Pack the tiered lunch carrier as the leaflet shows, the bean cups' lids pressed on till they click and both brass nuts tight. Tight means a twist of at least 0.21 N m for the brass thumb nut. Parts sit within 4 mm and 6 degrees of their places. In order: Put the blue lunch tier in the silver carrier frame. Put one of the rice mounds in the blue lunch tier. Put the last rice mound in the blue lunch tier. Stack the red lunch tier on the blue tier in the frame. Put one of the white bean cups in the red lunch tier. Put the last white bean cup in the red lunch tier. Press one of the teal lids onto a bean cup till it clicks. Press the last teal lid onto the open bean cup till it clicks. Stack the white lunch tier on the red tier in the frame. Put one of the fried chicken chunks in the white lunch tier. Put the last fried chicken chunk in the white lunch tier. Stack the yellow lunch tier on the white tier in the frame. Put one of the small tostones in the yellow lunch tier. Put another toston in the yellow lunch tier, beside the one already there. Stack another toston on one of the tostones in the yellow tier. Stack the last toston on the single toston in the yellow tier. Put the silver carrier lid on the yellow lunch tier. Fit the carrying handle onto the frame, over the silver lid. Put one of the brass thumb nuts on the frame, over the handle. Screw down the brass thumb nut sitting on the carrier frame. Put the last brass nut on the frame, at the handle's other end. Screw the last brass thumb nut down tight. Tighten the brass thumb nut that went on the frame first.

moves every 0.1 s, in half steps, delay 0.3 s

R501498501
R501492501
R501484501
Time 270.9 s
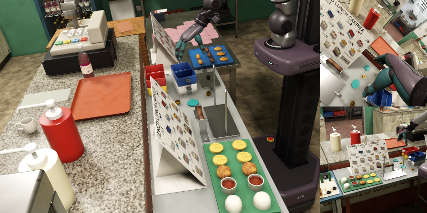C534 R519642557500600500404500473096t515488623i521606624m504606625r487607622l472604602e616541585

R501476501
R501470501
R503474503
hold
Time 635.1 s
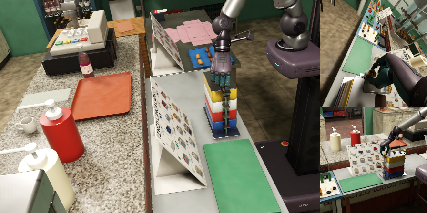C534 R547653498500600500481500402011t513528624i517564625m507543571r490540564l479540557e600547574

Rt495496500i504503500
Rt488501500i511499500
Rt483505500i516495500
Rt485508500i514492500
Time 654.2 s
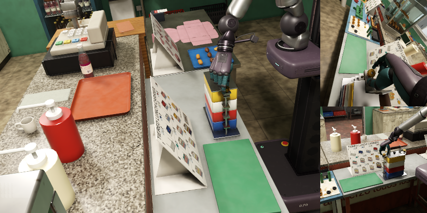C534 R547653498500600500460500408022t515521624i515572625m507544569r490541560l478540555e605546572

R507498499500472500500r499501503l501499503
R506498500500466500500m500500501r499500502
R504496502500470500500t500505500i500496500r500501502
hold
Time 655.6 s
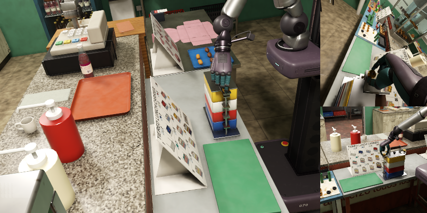C534 R548653498500600500480500402015t515524624i515565626m506543574r490540566l479539559e600547574

Rm500500497r500500497l501501497
Rm500500497
Rm500500497r499500497l500500498
R500498503500508500500m500500497r499500497l500500498
R500498503500518500500
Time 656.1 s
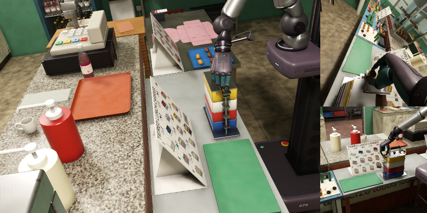C534 R548653498500600500480500402012t515527624i516564625m506544570r491540562l479539556e600547574

R501498504500526500500m500500497r500501497l500501498
R501498504499530501500
R501498504499530501500
R501498504500530500500t503515496i502485495m500501498r500501499l500501499
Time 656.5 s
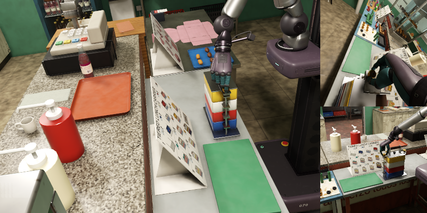C534 R548653498500600500477500403012t515527624i516564625m506544566r490540559l479540553e601547574

R500498503500530500500t503518495i502482494
R500498503500532500500t504520494i503479493m500501499r500501499
R498498504500532500500t505523493i503477491r500502499l500501500
R500498506500532500500t506526491i504475489
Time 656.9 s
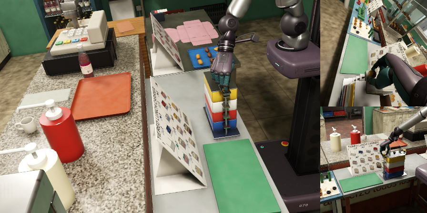C534 R548653498500600500461500408012t514527624i516564625m506544564r490541557l479541551e605546572

R501498504501530501500t506527491i503474489
R503498503501530501500t506524492i502477491
R503498503501530501500t505516495i499484494
R501498504500530500500t507519495i501482494
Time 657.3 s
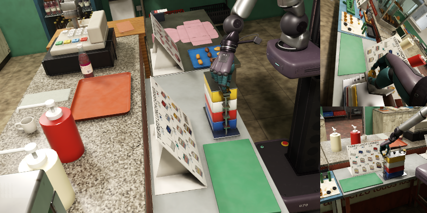C534 R547653498500600500446500416011t513528624i517563625m506545563r490543556l478542551e609544568

R501498504499522501500t509521493i503480492
Rt509524492i504477491
Rt510527490i504475489
hold
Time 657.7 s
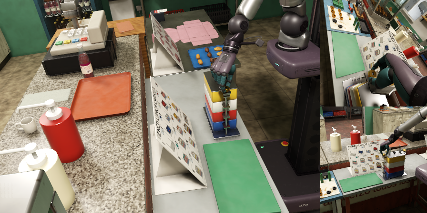C534 R547653498500600500433500426011t511528624i515563625m506545563r490543556l478542551e615543564

Ri501474489
Ri496473488
R501498501
Rt511526490i502475489
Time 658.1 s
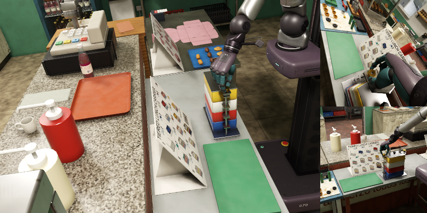C534 R547653499499600500429499430010t514529624i525562625m506545563r490543556l478542551e616543562

R498498507
hold
hold
hold
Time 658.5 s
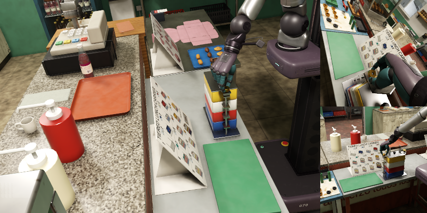C534 R547653498499600500429499429010t512528624i516562625m506545563r490543556l478542551e616543562

R503498503500500500500
hold
hold
Rt511527490i503476490
R503498503500498500500t507517495i501485495
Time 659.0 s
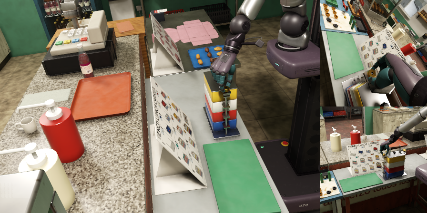C534 R547653498500600500429499429010t513528624i516563625m506545563r490543556l478542551e616543563

R504500502500494500500t501503499i501497499
R504500502500488500500t500498500i501502500
R504500502500484500500t500496500i501503500
R504498502500482500500t501494500i500506500m500500502r500499501l500499501
Rt502495500i500507500m500499506r500499502l500500503
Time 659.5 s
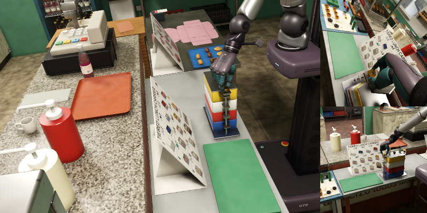C534 R547653498500600500431500428011t513528624i515564625m506545563r490543556l478542551e615543563

Ri499505500m500498507r500498506l500499504
R501498501i499502500m500499507r500499504l501498506
Rm500500505r500497504
Rt501500500m500501504r500498504l500500502
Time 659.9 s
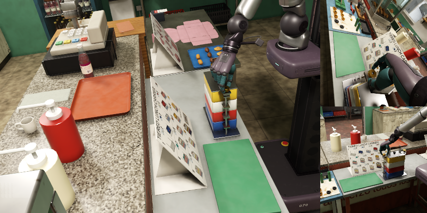C534 R547653498500600500437500422020t514522624i516570625m506544565r490542557l478542552e613544566

Rm500500502l500500502
R503498503500490500500
R503500503500476500500m500500501r500501502l501499502
R503500503500466500500t500501501
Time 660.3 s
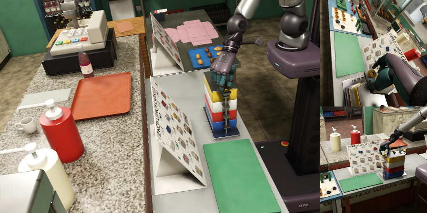C534 R547653498500600500438500422022t515521624i515572625m506543573r490539563l478540558e612544566

R500498503500460500500
R501496501500458500500
R501496501499458499500
R501496501497458500500
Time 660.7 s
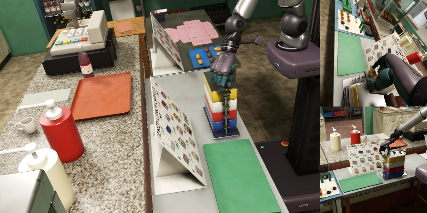C534 R547653498500600500446500416021t515521624i515572625m506543574r490540566l479539560e609544569

R503498503497458500500t500504500i500497500
R503498503499468501500t500506500i500496500
R503498503i500496500
R501496501500492500500t500502500i500496500
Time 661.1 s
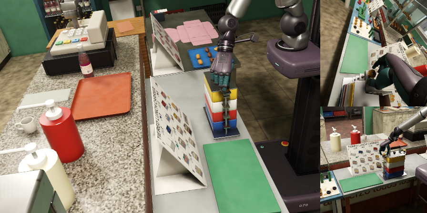C534 R547653498500600500467500406021t515522625i515572625m506543574r490540566l479539560e603546573

R501498501t500500499i500496500
Ri500496500
Ri500496500
Rt500504499i500498499
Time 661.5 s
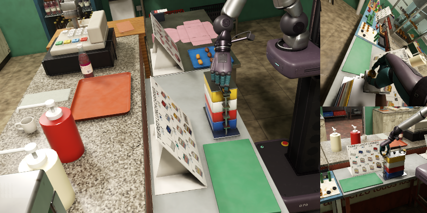C534 R547653498499600500480500402015t516526625i515568625m506543574r490540566l479539560e600548575

Rt500514497i501489497m500500498r500500498l500500498
Rt501521495i503483494m500500497r500500497l500500497
Rt501521494i503481494m500500497l501500497
Rt501519494i503483494m500500497r500500497l501500497
Rt500512497i501489497m500500497r500500497
